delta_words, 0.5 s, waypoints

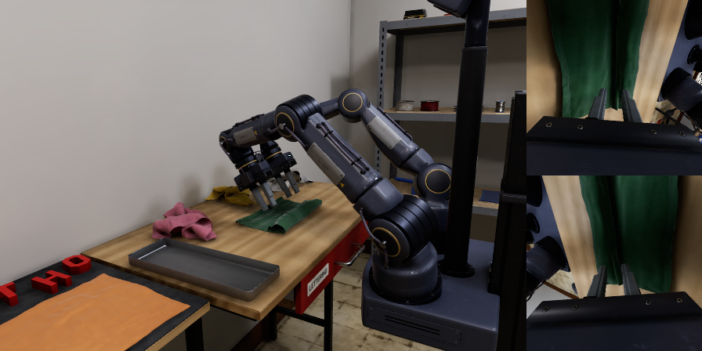R 85 360 1244, 45 85 -28, -72 53 44, 24. L 4 361 1116, 45 85 -27, 73 -52 -44, 24. Base. Camera 1219, -1 24 97, 100 3 0

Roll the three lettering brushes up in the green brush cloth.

R left 33 up 1 away 72 tipaway 16 ccw 1 tipleft 27 L left 86 up 2 near 14 tipaway 16 tipleft 27 B500500500
